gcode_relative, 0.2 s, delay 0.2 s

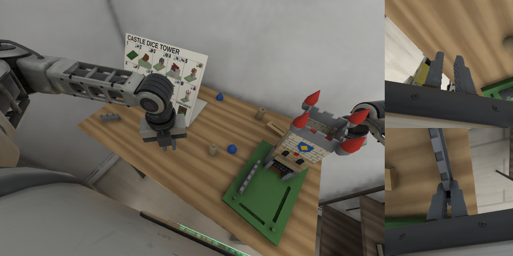R 532 -326 52, 14 -3 -99, -19 -98 0, 8. L 300 172 132, 1 0 -100, 47 -88 0, 18. Base. Head 20 53. Camera 110 26 525, 57 21 -79, 34 -94 0

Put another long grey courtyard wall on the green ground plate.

T1 G91 G1 X-35.6 Y-23.8 Z16.6 A0.3 B1.3 C-0.1 S0.0
